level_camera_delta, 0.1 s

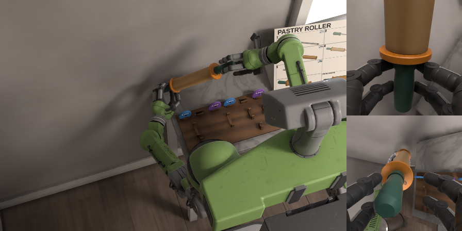R 164 1361 979, -70 68 21, 71 63 32, 55, tips 20 -36 147, 18 34 147, -18 33 147, -18 -33 147. L -62 1581 1043, 27 0 96, 70 68 -20, 22, tips 18 19 145, 18 -18 146, -18 -19 146, -18 19 146. Base. Camera 1710, -3 87 50, 100 3 0

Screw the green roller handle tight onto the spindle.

R506496498519481495520t498488499i500508500m500507500r500483498 L500499500500500500486t500470484i499541476m499543474r499458475
